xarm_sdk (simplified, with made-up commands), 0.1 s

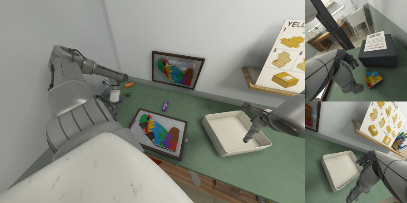R 561 -23 305, 0 0 -100, 100 0 0, 104, tips 9 -10 133, 25 112 135, 7 113 135, -11 113 131. L 233 676 56, -9 6 -99, 58 82 0, 57, tips 12 -13 134, 25 -86 136, 7 -85 135, -11 -43 72. Base. Head 50 47. Camera 106 64 719, 44 52 -73, 77 -64 0
right.set_servo_cartesian([561.0, -23.3, 305.1, -179.9, 0.1, 90.0])
right.set_gripper_position(850)
right.move_thumb(8.8, -10.0, 133.1)
right.move_index(24.9, 112.2, 134.9)
right.move_middle(6.5, 112.7, 135.3)
right.move_ring(-11.4, 113.1, 131.3)
left.set_servo_cartesian([233.0, 675.9, 56.0, -179.8, -6.1, 144.7])
left.set_gripper_position(465)
left.move_thumb(12.3, -12.7, 134.3)
left.move_index(25.4, -85.7, 135.7)
left.move_middle(6.8, -85.3, 135.5)
left.move_ring(-10.9, -43.2, 71.5)
base.move(0.0, 0.0, 0.0)
head.move(50.0, 47.0)

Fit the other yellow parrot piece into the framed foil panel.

left.set_servo_cartesian([219.4, 702.2, 48.5, -180.3, -7.0, 154.8])
left.set_gripper_position(460)
left.move_thumb(12.3, -15.7, 134.3)
left.move_index(25.4, -86.2, 135.6)
left.move_middle(6.9, -86.9, 135.5)
left.move_ring(-10.9, -43.3, 72.2)
base.move(0.0, 0.1, 0.0)
